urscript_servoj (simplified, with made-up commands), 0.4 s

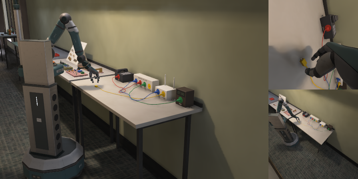R joints 73 25 143 -26 -50, 166 -391 52, -38 -31 -87, 81 -56 -16, 20, tips 15 23 124, 15 71 125, 6 44 74. Torso joints 659. Base. Camera -1958 -1441 683, 91 29 -29, 31 -95 0
servoj([1.2675, 0.4293, 2.4954, -0.4461, -0.8660])
rq_move(203)
set_thumb([0.015, 0.023, 0.124])
set_index([0.015, 0.071, 0.125])
set_middle([0.006, 0.044, 0.074])
set_torso([0.659])
set_base([0.000, 0.000, 0.0000])

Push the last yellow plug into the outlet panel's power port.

servoj([1.2671, 0.5456, 2.4702, -0.5455, -0.8784])
rq_move(215)
set_thumb([0.015, 0.026, 0.124])
set_index([0.015, 0.067, 0.125])
set_middle([0.006, 0.044, 0.073])
set_base([0.000, 0.000, 0.0005])
